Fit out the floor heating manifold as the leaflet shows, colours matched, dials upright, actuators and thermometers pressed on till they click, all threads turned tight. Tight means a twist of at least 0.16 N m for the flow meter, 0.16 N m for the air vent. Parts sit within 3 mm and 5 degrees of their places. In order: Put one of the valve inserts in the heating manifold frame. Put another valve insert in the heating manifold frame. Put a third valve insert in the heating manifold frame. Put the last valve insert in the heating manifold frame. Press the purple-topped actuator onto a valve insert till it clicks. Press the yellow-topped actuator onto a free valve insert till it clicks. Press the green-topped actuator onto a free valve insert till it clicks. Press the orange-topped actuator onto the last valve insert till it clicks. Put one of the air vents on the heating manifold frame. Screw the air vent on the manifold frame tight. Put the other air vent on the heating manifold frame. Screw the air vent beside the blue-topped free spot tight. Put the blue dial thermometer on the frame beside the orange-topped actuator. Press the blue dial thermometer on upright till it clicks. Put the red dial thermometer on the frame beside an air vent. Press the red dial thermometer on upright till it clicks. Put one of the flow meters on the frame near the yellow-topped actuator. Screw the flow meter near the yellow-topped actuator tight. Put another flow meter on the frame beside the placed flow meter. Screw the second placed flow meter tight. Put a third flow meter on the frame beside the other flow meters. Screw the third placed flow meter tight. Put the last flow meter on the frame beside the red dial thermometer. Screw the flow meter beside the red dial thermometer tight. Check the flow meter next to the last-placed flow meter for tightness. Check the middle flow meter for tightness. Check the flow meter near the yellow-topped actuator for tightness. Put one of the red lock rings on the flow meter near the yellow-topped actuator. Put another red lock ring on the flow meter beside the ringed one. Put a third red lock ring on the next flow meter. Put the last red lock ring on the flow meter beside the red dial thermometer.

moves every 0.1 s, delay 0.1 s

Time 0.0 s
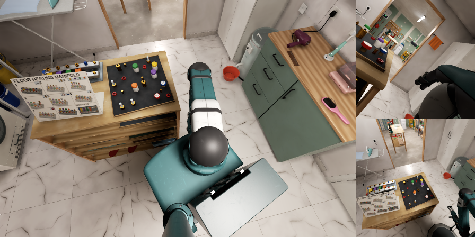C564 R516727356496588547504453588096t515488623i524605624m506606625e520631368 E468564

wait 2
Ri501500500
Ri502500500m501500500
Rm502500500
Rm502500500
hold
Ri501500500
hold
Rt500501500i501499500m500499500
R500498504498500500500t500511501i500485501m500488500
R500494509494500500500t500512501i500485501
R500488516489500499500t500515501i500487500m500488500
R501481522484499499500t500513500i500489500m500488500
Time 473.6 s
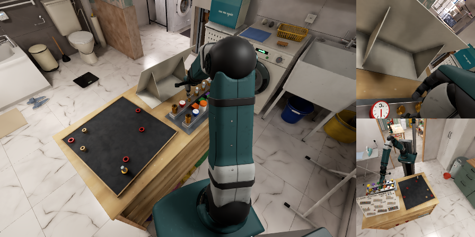C552 R507655417500600500485500599018t515524624i515570625m506543574e524544322 E482552

R464507454500491500500
R464506454500491500500
R463506454499490500500
R463506453499490500500
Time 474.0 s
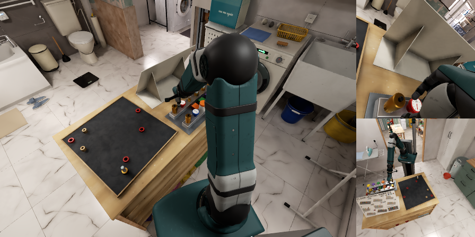C552 R494658398500600501473499596018t515524624i515570625m506543574e521539313 E482552

R463506453499489500500
R463506454499488500500
R462506453499488500500
R462506453499487501500
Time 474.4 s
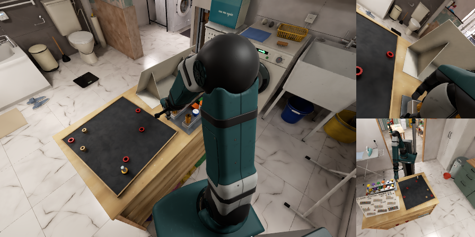C552 R478660376501600500455500589018t515524624i515570625m506543574e517537305 E482552

R463506453500487501500
R463506453500486500500
R462506452499485500500
R461506452499485500500
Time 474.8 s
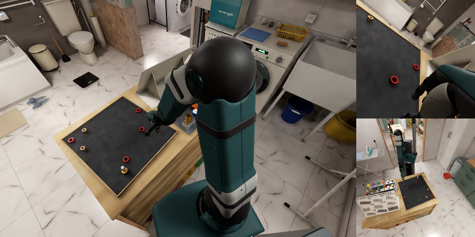C552 R467663360501600501441500581018t515524624i515570625m506543574e513535300 E482552

R462506452499485501500
R462505452499484501500
R462506451499484500500
R462507451499484500500
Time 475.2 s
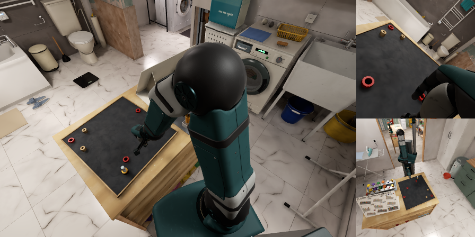C552 R453665341501600501425500566018t515524624i515570625m506543574e508536295 E482552

R462508451499484501500
R466509456500486501500
R473510465500489501500
R482509476499493501500
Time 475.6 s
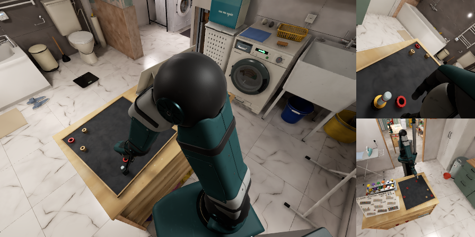C552 R440668324501600501413500549018t515524624i515570625m506543574e501537293 E482552

hold
hold
R499500498
hold
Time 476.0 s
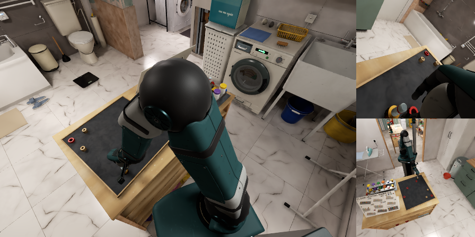C552 R437670319500600500411500545018t515524624i515570625m506543574e499538292 E482552

hold
R498509500
R498518500
R498522500
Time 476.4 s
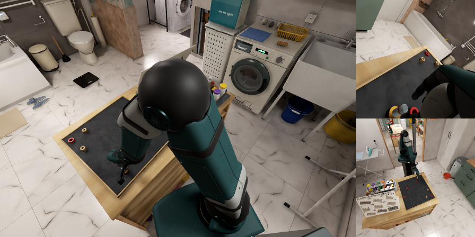C552 R436672319500600500411500545018t515524624i515570625m506543574e495540294 E482552

R499519500
R500511500
hold
hold
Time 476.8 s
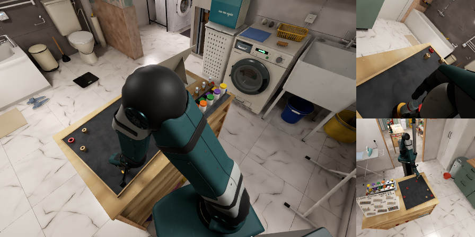C552 R436679319500600500411500545018t515524624i515570625m506543574e491543296 E482552

hold
Rt500505500i500496500
hold
Rt500505500i500496500
Rt500505500i500496500
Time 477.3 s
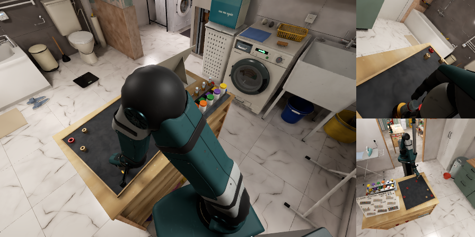C552 R436679319500600500411500545011t515528624i515566625m506543574e491543296 E482552

Ri500496500
Rt500504500i501496500
Rt500504500i501496500
Rt500504500i501496500
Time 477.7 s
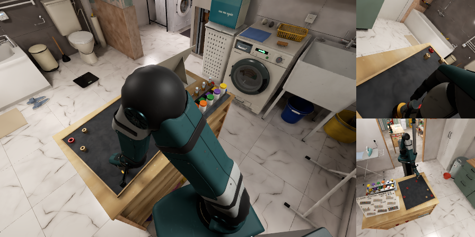C552 R436679319500600500411500545005t515533624i516562625m506544574e491543296 E482552

Rt500505500i500496500
Rt500503499i500497499
Rt501509497i501491497m500500497
Rt501514494i502486494
R501493501t501515495i502486495m500500497
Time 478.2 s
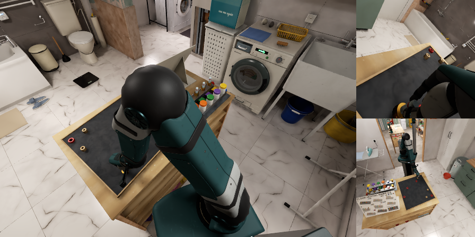C552 R436679319500600500411500545002t516534624i516560625m506544573e491543296 E482552

R504480504500501500500t501516495i502485495m500500497
R512471512500504500500m500500497
R524469523500509500500t501515495m500500497
R533474532500512500500m500500497
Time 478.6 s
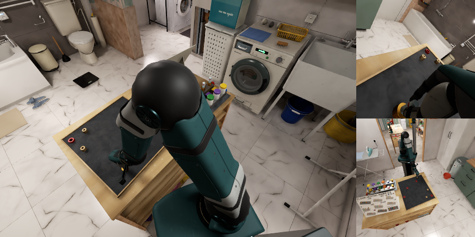C552 R441669324500600500414500551001t515535624i516560625m507544569e501537293 E482552

R537480538500514500500
R539486541500515499500m500500497
R540489544500516499500
R540491545500516500500m500500497
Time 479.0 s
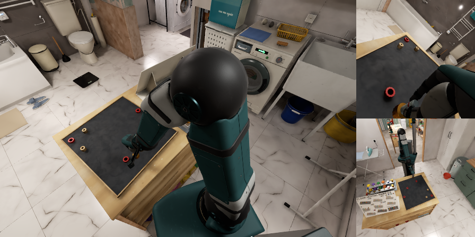C552 R453663337500600500424500565002t515535624i516560625m507544566e512534293 E482552

R540491546501516500500
R540491547501516500500
R540492547500516499500m500501498
R539492547500515499500
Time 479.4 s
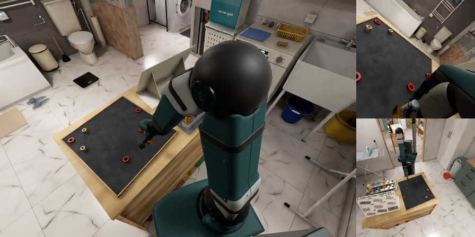C552 R468659355499600500441500581002t515535624i516560625m507544564e518533295 E482552

R539492548500514499500
R538492548501514499500
R538492549501513500500
R537492549501512500500
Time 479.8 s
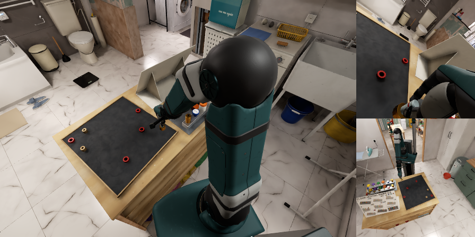C552 R483655376500600500460500592002t515535624i516560625m507545563e521534300 E482552

R536492549501511499500
R535491550500511499500
R534491550500510500500
R533492550501509500500
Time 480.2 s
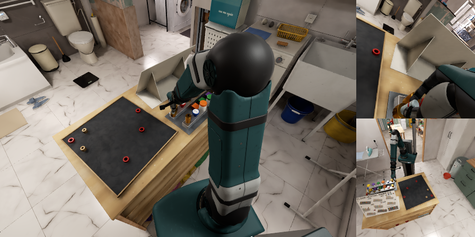C552 R496652396500600499475501597002t515535624i516560625m507545563e523537309 E482552

R533493550501508500500
R532496551501508500500
R531500551501507500500
R528508549500506500500
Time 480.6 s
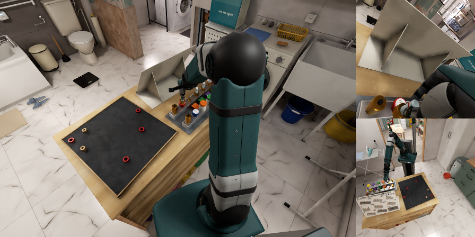C552 R506650414500600500485500599002t515535624i516560625m507545563e525543320 E482552

R525519545500505500500
R519527535501504500500
R512530520
R506524508
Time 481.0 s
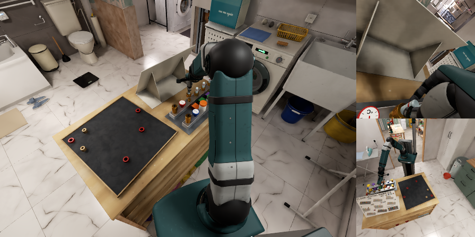C552 R515659430500600499492501600002t515535624i516560625m507545563e527552333 E482552

R502512502
hold
hold
R500500500
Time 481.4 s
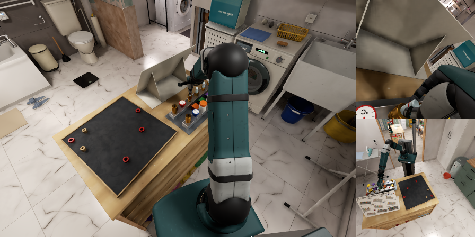C552 R515662431500600500492500600002t515535624i516560625m507545563e527554335 E482552

R500502501
R499503501
R499504501
R499505500
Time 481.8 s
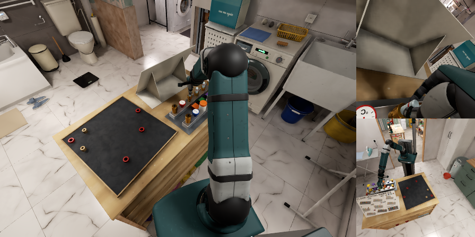C552 R515663431500600500492500600002t515535624i516560625m507545563e527555335 E482552

R500506500
R500506500
R500506500
R500505499
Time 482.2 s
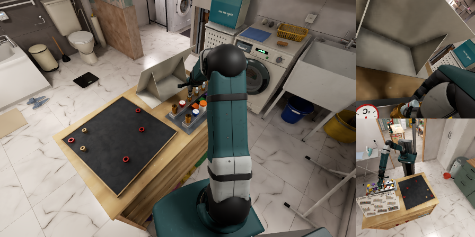C552 R515666431500600500492500600002t515535624i516560625m507545563e527556336 E482552

R500503499
R501502499
hold
hold
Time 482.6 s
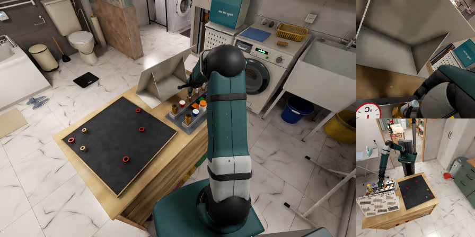C552 R515667431500600500492500600002t515535624i516560625m507545563e527556337 E482552

Rt501513496i502488496m500500501
Rt500499500i500501500m500500502
Rt499495500i500505500m500500503
Rt496496500i504504500
Rt491499500i508500500m500500502
Rt489504500i511496500m500500502
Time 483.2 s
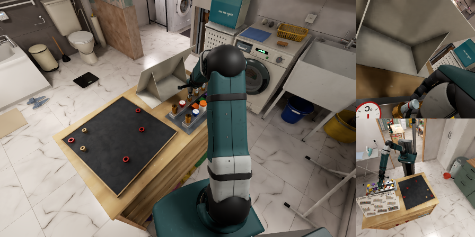C552 R515667431500600500492500600008t512531624i519564625m507545566e527556337 E482552

Rt490506500i509495500
Rt498508500i503493499m500500502
Rt507512498i497488497
Rt512515497i493484495
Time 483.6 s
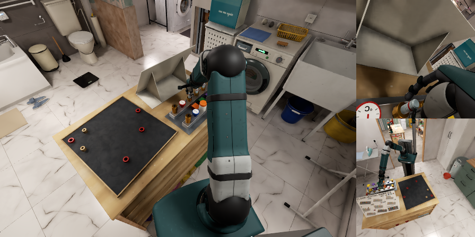C552 R515667431500600500492500600000t505539624i526555624m507545568e527556337 E482552

Rt515511498i495489496
Rt513510498m500500501
Rt514511497i497490496
Rt513513496i496489495
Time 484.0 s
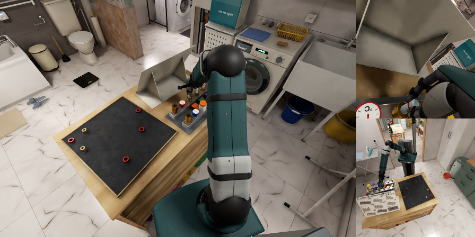C552 R515667431500600500492500600000t507537625i524555625m507545569e527556337 E482552

Rt513514495
Rt513515494i496487494
Rt512517494
hold
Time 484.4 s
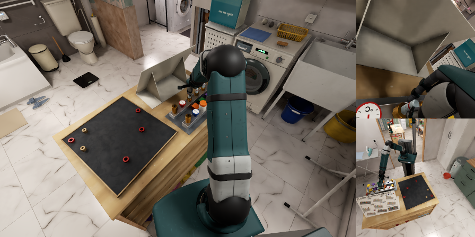C552 R515667431500600500492500600001t511535625i519558625m507545569e527556337 E482552

Rt510518493
Rt505500499i497502500
Rt504497500i497504500
Rt502496500i497505500
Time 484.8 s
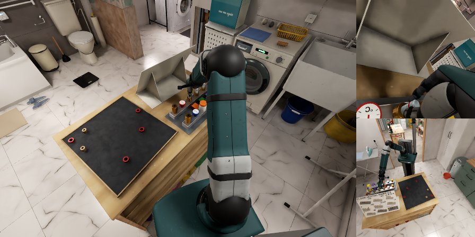C552 R515667431500600500492500600005t516533625i516562626m507545569e527556337 E482552

Rt498497500i500503500
Rt493499500i506501500
Rt489503500i511498500
Rt488506500i511495500
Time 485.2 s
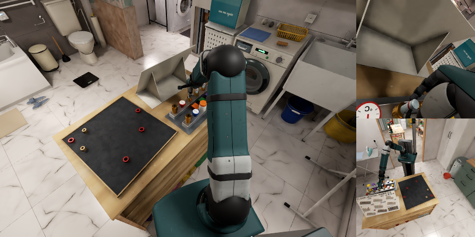C552 R515667431500600500492500600008t510531625i521563626m507545569e527556337 E482552

Rt494507499i506493499
Rt503511499i499490498
Rt510514497i494486495
Rt512515497i494485495
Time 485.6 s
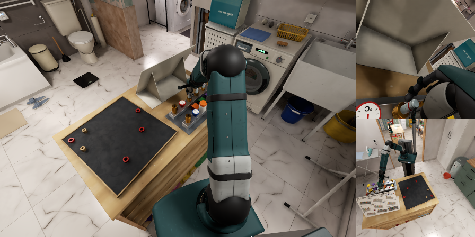C552 R515667431500600500492500600000t505539624i525555625m507545569e527556337 E482552

Rt514510498i496490496
Ri496490496
Rt514512496i496490495
Ri496488494
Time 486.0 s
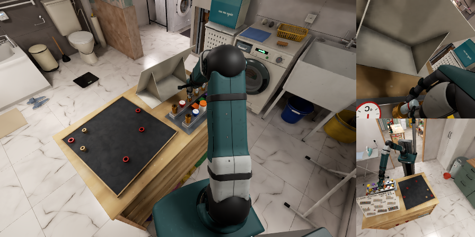C552 R515667431500600500492500600000t508537625i523557625m507545569e527556337 E482552

Rt513515494i497487494
R500500500t512516494i497486494
hold
Rt511518493
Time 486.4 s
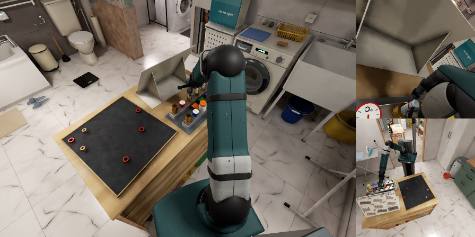C552 R515667431500600500492500600002t512535625i517559625m507545569e527556337 E482552

hold
Rt504499499i498503500
Rt502496500i498505500
Rt500496500i499505500
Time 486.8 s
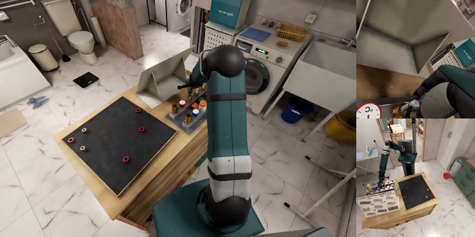C552 R515667431500600500492500600005t516533624i516562625m507545569e527556337 E482552

Rt495497500i504503500
Rt490501500i509499500
Rt487505500i511496500
Rt491507500i509494500
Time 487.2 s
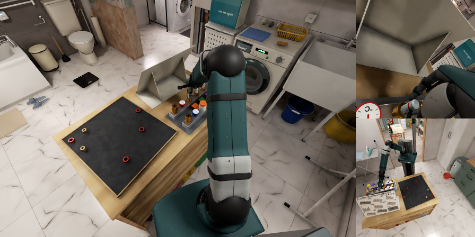C552 R515667431500600500492500600005t505533625i525562625m507545569e527556337 E482552

Rt499509499i502492499
Rt508513498i496487497
Rt512515497i493484495
Rt514510498i495490496
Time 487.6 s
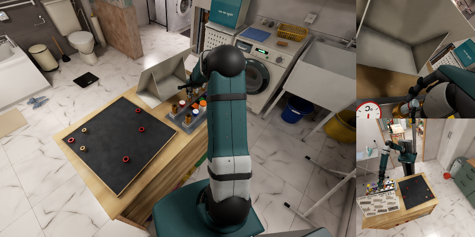C552 R515667431500600500492500600000t505538625i524555625m507545569e527556337 E482552

Rt513511498
Rt514512497
Rt514513496i497489495
Rt513514495i496488495
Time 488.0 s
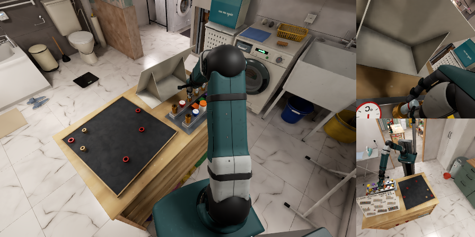C552 R515667431500600500492500600000t508537625i523556625m507545569e527556337 E482552

Rt513515494i496487494
Rt512517494i497486494
Rt511518493
hold
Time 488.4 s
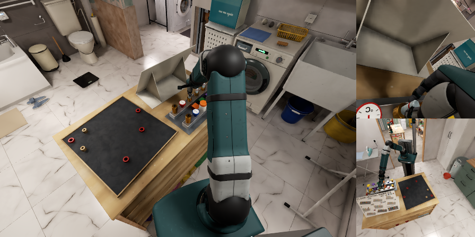C552 R515667431500600500492500600002t513535625i517559625m507545569e527556337 E482552

Rt503500499i498502500
Rt502497499i498505500
Rt500496500i498505500
R501500500t497497500i502503500
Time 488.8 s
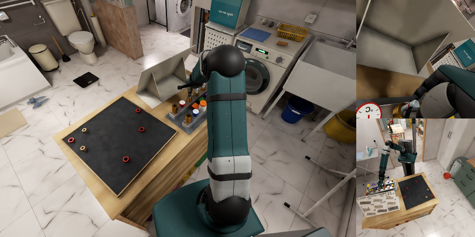C552 R515667431500600500492500600006t517533624i515563625m507545569e527556337 E482552

Rt492499500i507500500
Rt488503500i511497500
Rt488506500i510495500
Rt495508500i505493499
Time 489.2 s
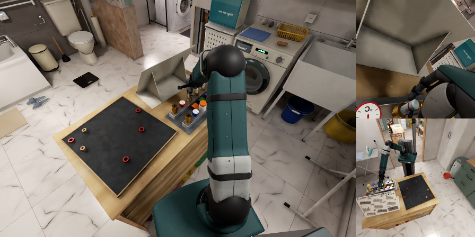C552 R515667431500600500492500600003t504534625i527560626m507545569e527556337 E482552

Rt504512499i498489498
Rt512515497i494485495
Rt515511498
Ri496490496
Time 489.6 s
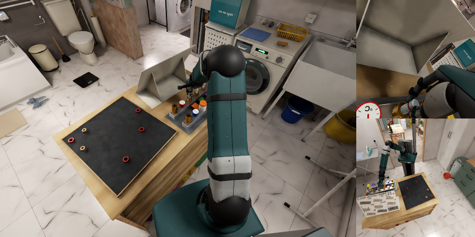C552 R515667431500600500492500600000t506540624i524555625m507545569e527556337 E482552

Rt513510497
Rt513512496i496489495
Rt513514495
Rt513515494i496488494
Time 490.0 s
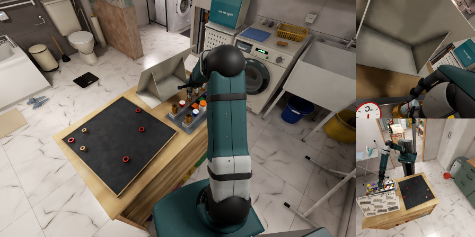C552 R515667431500600500492500600000t509536625i522557625m507545569e527556337 E482552

Rt512517494i497487494
Rt511518493i498486494
hold
Rt503500499i498501500
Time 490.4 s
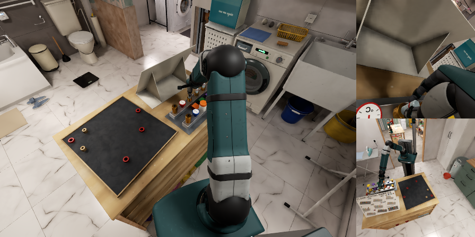C552 R515667431500600500492500600001t515535625i517559625m507545569e527556337 E482552

Rt501497499i498504500
Rt500495500i498505500
Rt499497500i500504500
Rt494498500i505502500
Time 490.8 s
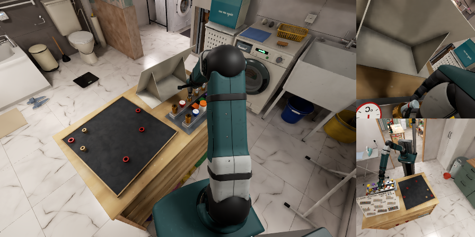C552 R515667431500600500492500600008t516531624i515563625m507545569e527556337 E482552

Rt489502500i510498500
Rt487505500i511495500
Rt492507500i507493500
Rt501510499i501491498
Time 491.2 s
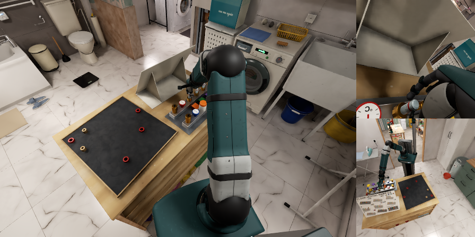C552 R515667431500600500492500600001t503536625i527559625m507545569e527556337 E482552

Rt509514498i495486496
Rt513516497i494485495
Rt514511498i495490497
hold
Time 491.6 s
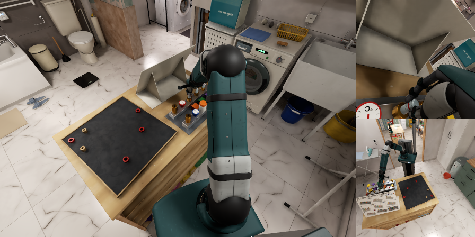C552 R515667431500600500492500600000t506539625i524555625m507545569e527556337 E482552

R500501500t513511496i496490495
Rt513513495
Rt512515494i496488494
Rt512516494
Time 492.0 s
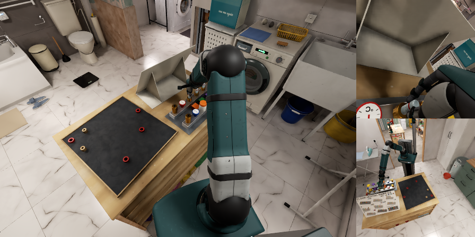C552 R515667431500600500492500600000t510536625i521557625m507545569e527556337 E482552

Rt511517493i498486494
Rt509518493i500485494
hold
Rt500499500i498503500
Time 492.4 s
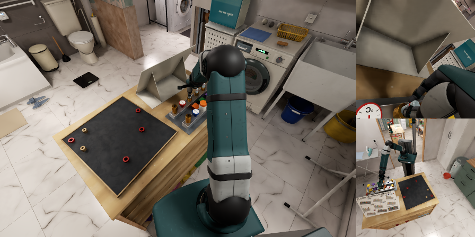C552 R515667431500600500491500600001t517536624i517558625m507545569e527556337 E482552

Rt499495500i498506500
hold
Rt495496500i503503500
Rt491500500i508500500
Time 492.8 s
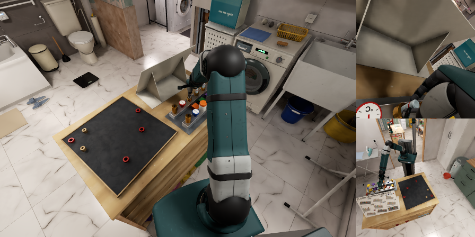C552 R515667431500600500492500600008t515531624i517564625m507545569e526556337 E482552

Rt487504500i511496500
Rt489506500i510495500
Rt497509499i504492499
Rt506513498i497488497
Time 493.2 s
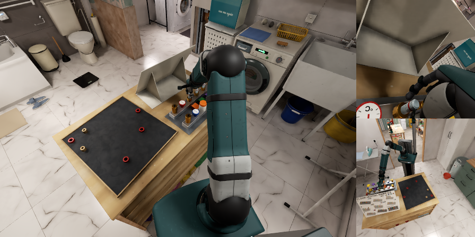C552 R515667431500600500492500600001t503536625i528559625m507545569e527556337 E482552

Rt512516497i493484495
Rt514511498i494489496
Rt514510498
Rt514511497
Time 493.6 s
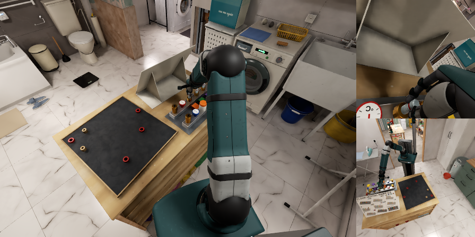C552 R515667431500600500492500600000t506538625i523555625m507545569e527556337 E482552

Rt513513496
Rt513515495i497489495
Rt512516494i496487494
hold
